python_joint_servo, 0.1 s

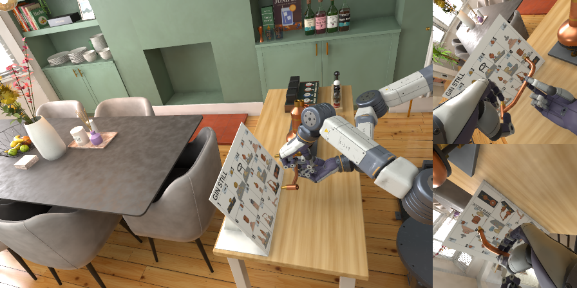R joints 66 -4 -90 79 -15 -74 -82, 649 157 178, 89 7 46, 44 20 -88, 7, tips 14 34 124, 23 55 126, 7 57 125, -10 43 56, -22 41 51. L joints 89 44 -73 87 72 -85 25, 633 242 222, -16 14 -98, -96 23 19, 16, tips 17 -25 106, 17 -68 107, 6 -43 74, -10 -40 66, -21 -39 60. Torso joints 564. Base. Camera 542 976 899, 36 -74 -58, -93 -29 -21
right.servo_j([1.145, -0.076, -1.570, 1.382, -0.268, -1.284, -1.428])
right.gripper.move(0.007)
right.move_thumb(0.014, 0.034, 0.124)
right.move_index(0.023, 0.055, 0.126)
right.move_middle(0.007, 0.057, 0.125)
right.move_ring(-0.010, 0.043, 0.056)
right.move_little(-0.022, 0.041, 0.051)
left.servo_j([1.555, 0.767, -1.279, 1.518, 1.254, -1.486, 0.443])
left.gripper.move(0.016)
left.move_thumb(0.017, -0.025, 0.106)
left.move_index(0.017, -0.068, 0.107)
left.move_middle(0.006, -0.043, 0.074)
left.move_ring(-0.010, -0.040, 0.066)
left.move_little(-0.021, -0.039, 0.060)
torso.move(0.564)
base.move(0.000, 0.000, 0.000)

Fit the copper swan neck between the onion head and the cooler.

right.servo_j([1.145, -0.077, -1.570, 1.382, -0.269, -1.285, -1.428])
right.gripper.move(0.000)
right.move_thumb(0.018, 0.054, 0.116)
right.move_index(0.021, 0.044, 0.121)
right.move_middle(0.005, 0.047, 0.121)
right.move_ring(-0.011, 0.043, 0.055)
right.move_little(-0.021, 0.041, 0.051)
left.servo_j([1.524, 0.845, -1.247, 1.592, 1.279, -1.404, 0.306])
left.move_little(-0.021, -0.039, 0.059)
